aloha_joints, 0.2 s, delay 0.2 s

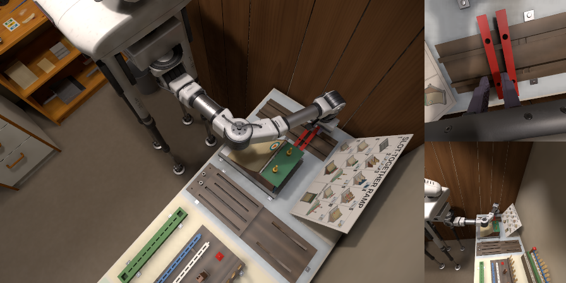R joints 5 89 -94 78 -90 86 -23, 737 338 46, 0 0 -100, -99 -11 0, 21. Torso joints 646. Base. Camera 871 -258 1106, -35 20 -91, 67 74 -9
[0.085, 1.549, -1.636, 1.364, -1.574, 1.503, -0.404, 0.19, 0.646, 0.000, 0.000, 0.000]

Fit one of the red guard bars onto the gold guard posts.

[0.084, 1.511, -1.675, 1.361, -1.613, 1.459, -0.401, 0.19, 0.646, 0.000, 0.000, 0.000]
